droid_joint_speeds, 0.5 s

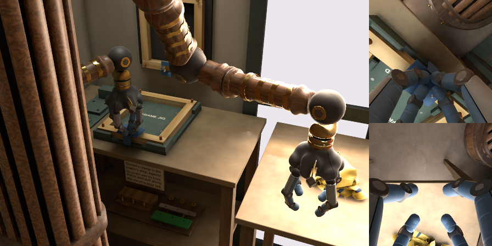R joints -17 39 112 114 145 95 25, 267 -607 137, 0 0 -100, 63 77 0, 65, tips 0 -42 179, 42 0 179, 0 42 179, -42 0 179. L joints -31 -12 5 111 0 -98 32, 417 90 71, 2 1 -100, -100 -10 -2, 10, tips 0 14 178, 14 0 179, 0 -16 179, -16 0 179. Torso joints 604. Base. Camera -626 -723 895, 75 41 -52, 48 -88 -1

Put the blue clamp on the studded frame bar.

[0.00, 0.00, 0.00, 0.00, 0.00, 0.00, 0.00, 0.67, 0.000, 0.000, 0.000, 0.000, 0.000, 0.000, 0.000, 0.000, 0.000, 0.000, 0.000, 0.000, 0.00, 0.00, 0.00, -0.04, 0.00, 0.04, 0.00, 1.00, 0.000, 0.000, 0.000, 0.000, -0.002, 0.002, 0.000, 0.000, 0.000, 0.000, 0.000, 0.000, 0.000, 0.000, 0.000, 0.000]
